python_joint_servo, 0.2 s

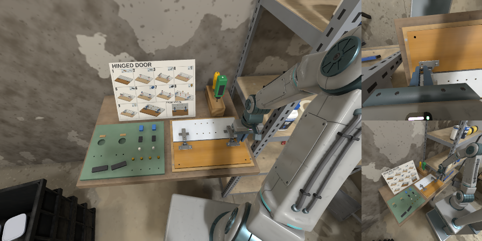R joints 25 26 22 126 -19 30 -3, 455 -44 48, 0 1 -100, -23 97 0, 8. Torso joints 544. Base. Camera -1 162 687, 63 10 -77, 16 -99 0
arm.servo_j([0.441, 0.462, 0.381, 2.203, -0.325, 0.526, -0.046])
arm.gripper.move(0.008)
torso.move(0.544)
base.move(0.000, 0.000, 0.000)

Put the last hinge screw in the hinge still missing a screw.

arm.servo_j([0.421, 0.493, 0.360, 2.199, -0.343, 0.508, -0.029])
arm.gripper.move(0.000)
